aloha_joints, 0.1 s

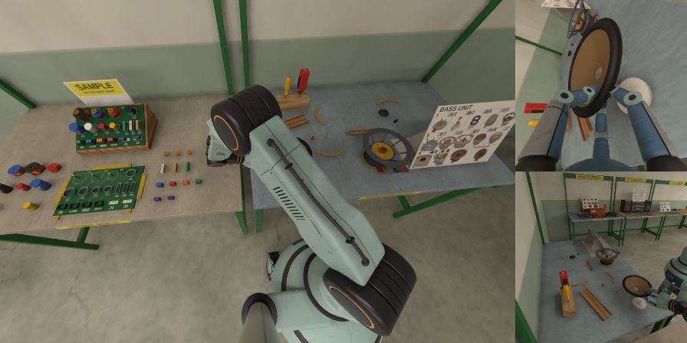R joints -37 57 94 -57 81 -21, 443 93 117, 14 -90 -41, -6 40 -91, 0, tips 0 -10 146, 5 3 146, -6 3 146. Torso joints 317. Base. Camera 34 204 751, 48 -5 -87, -10 -99 0
[-0.641, 0.992, 1.649, -0.987, 1.416, -0.366, 0.00, 0.000, -0.010, 0.146, 0.005, 0.003, 0.146, -0.006, 0.003, 0.146, 0.317, 0.000, 0.000, 0.000]

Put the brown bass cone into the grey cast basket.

[-0.555, 0.926, 1.749, -1.041, 1.373, -0.353, 0.01, 0.000, 0.001, 0.140, -0.010, -0.006, 0.136, 0.010, -0.005, 0.136, 0.317, 0.000, 0.000, 0.000]
